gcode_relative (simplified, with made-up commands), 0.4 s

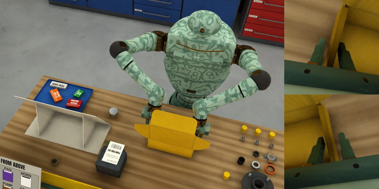R 557 -163 63, 37 -2 -93, -4 -100 1, 31. L 568 71 43, 38 2 -92, 0 -100 -2, 28. Base. Camera 1459 7 1359, -65 -16 -75, -25 97 1

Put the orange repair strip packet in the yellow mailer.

T1 G91 G1 X-27.2 Y-28.5 Z59.9 A2.0 B7.3 C-19.0 S55.3
T2 G91 G1 X-6.2 Y3.0 Z49.2 A-1.8 B4.4 C1.8 S28.0
